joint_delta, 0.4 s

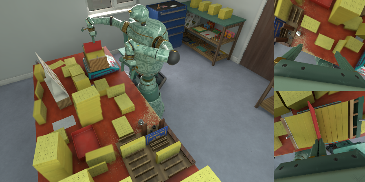R joints 134 97 -113 115 139 -132 80, 325 -496 363, 4 -1 -100, -23 -97 0, 2. L joints 122 60 -100 126 130 -106 100, 407 246 412, 24 0 -97, 1 -100 0, 110. Torso joints 387. Base. Camera 927 1101 1156, -42 -60 -68, -80 60 -4

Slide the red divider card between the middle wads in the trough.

R564586386567328615423498 L499500500500500500500500 B500500500
